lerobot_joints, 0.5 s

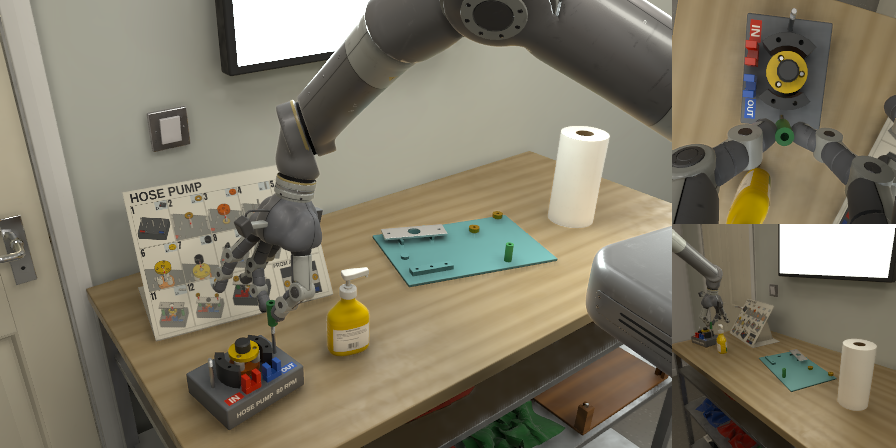R joints -72 54 -44 96 51 63 -42, 484 450 969, -6 27 -96, 94 34 3, 10, tips 0 -18 175, 30 94 176, 0 15 177, -30 102 174. Torso joints 877. Base. Camera -307 716 1535, 80 -38 -46, -44 -90 -1
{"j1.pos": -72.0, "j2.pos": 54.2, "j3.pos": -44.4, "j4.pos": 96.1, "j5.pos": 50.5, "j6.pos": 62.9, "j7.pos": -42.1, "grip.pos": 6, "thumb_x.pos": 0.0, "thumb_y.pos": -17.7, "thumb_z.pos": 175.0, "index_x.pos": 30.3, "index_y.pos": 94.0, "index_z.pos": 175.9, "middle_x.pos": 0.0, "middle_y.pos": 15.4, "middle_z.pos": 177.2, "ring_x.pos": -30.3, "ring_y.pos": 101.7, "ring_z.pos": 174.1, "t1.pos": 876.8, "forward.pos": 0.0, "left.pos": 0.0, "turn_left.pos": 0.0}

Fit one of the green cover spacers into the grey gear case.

{"j1.pos": -71.8, "j2.pos": 55.0, "j3.pos": -43.8, "j4.pos": 96.2, "j5.pos": 51.7, "j6.pos": 61.8, "j7.pos": -42.3, "grip.pos": 0, "thumb_x.pos": 0.0, "thumb_y.pos": -8.1, "thumb_z.pos": 171.1, "index_x.pos": 30.3, "index_y.pos": 94.0, "index_z.pos": 175.9, "middle_x.pos": 0.0, "middle_y.pos": -0.4, "middle_z.pos": 171.0, "ring_x.pos": -30.3, "ring_y.pos": 107.8, "ring_z.pos": 169.9, "t1.pos": 876.9, "forward.pos": 0.0, "left.pos": 0.0, "turn_left.pos": 0.0}
